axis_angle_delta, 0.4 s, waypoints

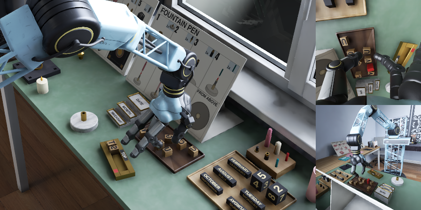R 834 -69 69, -4 1 -100, -99 16 4, 31, tips 0 -29 176, 30 125 156, 0 26 177, -30 125 156. Camera 65 -954 1113, 50 61 -62, 79 -61 4

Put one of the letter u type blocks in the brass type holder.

position: 0.1 0.1 -3.2; rotation: -0.04 -0.07 1.00 2.0; gripper: 3.2; thumb: 0.0 0.0 0.0; index: 0.0 0.0 0.0; middle: 0.0 0.0 -0.1; ring: 0.0 0.0 0.0
